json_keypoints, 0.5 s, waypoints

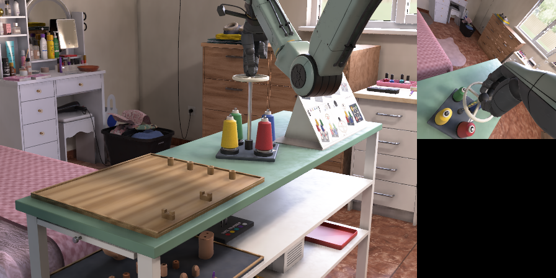R 582 -342 267, 1 0 -100, 43 -90 0, 16, tips 13 36 147, 32 70 150, 7 74 150, -13 51 68. Base. Camera -245 1083 464, 55 -80 -25, -82 -57 1
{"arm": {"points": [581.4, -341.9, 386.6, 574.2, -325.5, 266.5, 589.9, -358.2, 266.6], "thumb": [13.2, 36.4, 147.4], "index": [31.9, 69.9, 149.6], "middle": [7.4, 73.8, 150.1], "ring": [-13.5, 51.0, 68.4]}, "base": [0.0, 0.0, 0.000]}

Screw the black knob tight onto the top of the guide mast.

{"arm": {"points": [581.3, -342.3, 387.4, 566.0, -318.0, 267.4, 597.8, -366.3, 267.5], "thumb": [18.3, 24.8, 148.5], "index": [31.4, 87.0, 149.9], "middle": [7.3, 84.4, 150.2], "ring": [-13.5, 49.4, 73.9]}}
